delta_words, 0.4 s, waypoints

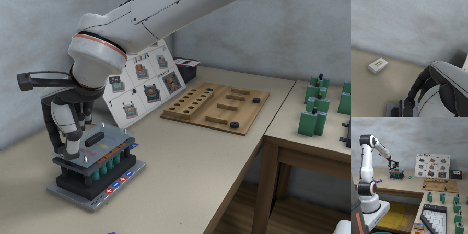R -240 372 594, -12 99 -4, -59 -4 81, 8, tips 24 44 154, 26 85 156, 9 61 101, -14 57 90, -30 56 81. Base. Camera 469, 0 44 90, 100 0 0

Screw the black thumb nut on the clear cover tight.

R right 0 cw 4 close 8t502517493i503483492m500500493r500501493l500501495 B500500500
